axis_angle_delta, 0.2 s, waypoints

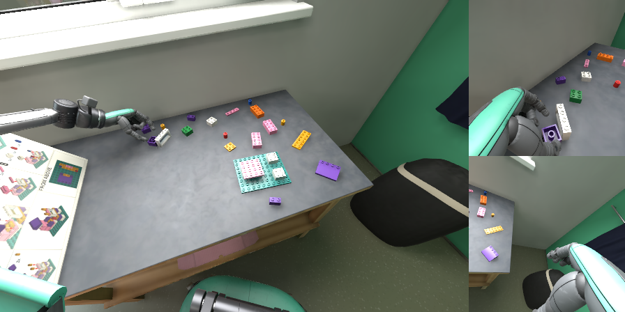R 396 -339 377, 0 0 -100, 100 0 0, 96, tips 15 -12 123, 21 106 124, 4 106 125, -13 107 122, -28 104 102. L 564 440 57, -3 -59 -81, -100 3 1, 27, tips 15 -17 124, 15 -76 126, 6 -43 74, -10 -40 66, -21 -39 59. Base. Head 12 40. Camera 175 18 507, 59 16 -79, 20 -98 -5

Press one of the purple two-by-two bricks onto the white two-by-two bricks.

right position: 0.0 0.0 0.0
left position: -0.1 0.0 0.0; rotation: 0.66 -0.63 0.40 0.1; gripper: 2.7; thumb: 0.0 0.0 0.0; index: 0.0 0.0 0.0; middle: 0.0 0.0 0.1; ring: 0.0 0.0 0.0; little: 0.0 0.0 0.0
base: 0.0 0.0 0.0
